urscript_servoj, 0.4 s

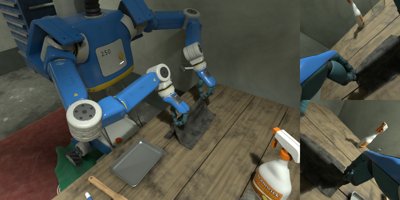R joints 61 37 -69 118 38 -94 89, 487 -5 115, -10 1 -99, 99 -3 -10, 0, tips 16 34 124, 22 49 125, 5 48 124. L joints 48 76 -62 128 46 -67 70, 495 222 113, -10 0 -99, -99 3 10, 0, tips 14 -35 124, 21 -50 125, 5 -46 125. Torso joints 350. Base. Camera 809 -556 685, -53 62 -58, 79 61 -6
servoj([1.0666, 0.6407, -1.2012, 2.0641, 0.6635, -1.6358, 1.5581]) # right
rq_move(255) # right
set_thumb([0.016, 0.034, 0.124]) # right
set_index([0.022, 0.049, 0.125]) # right
set_middle([0.005, 0.048, 0.124]) # right
servoj([0.8365, 1.3234, -1.0754, 2.2389, 0.8048, -1.1707, 1.2238]) # left
rq_move(255) # left
set_thumb([0.014, -0.035, 0.124]) # left
set_index([0.021, -0.050, 0.125]) # left
set_middle([0.005, -0.046, 0.125]) # left
set_torso([0.350])
set_base([0.000, 0.000, 0.0000])

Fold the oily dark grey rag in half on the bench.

servoj([1.1056, 0.5962, -1.0724, 2.0836, 1.0001, -1.7785, 1.5718]) # right
set_thumb([0.021, 0.076, 0.102]) # right
set_index([0.017, 0.021, 0.109]) # right
set_middle([0.006, 0.037, 0.118]) # right
servoj([0.9223, 1.4280, -1.0236, 2.2846, 1.2155, -1.2918, 1.0922]) # left
set_thumb([0.020, -0.076, 0.102]) # left
set_index([0.019, -0.026, 0.112]) # left
set_middle([0.005, -0.034, 0.117]) # left
set_base([0.000, 0.000, 0.0001])
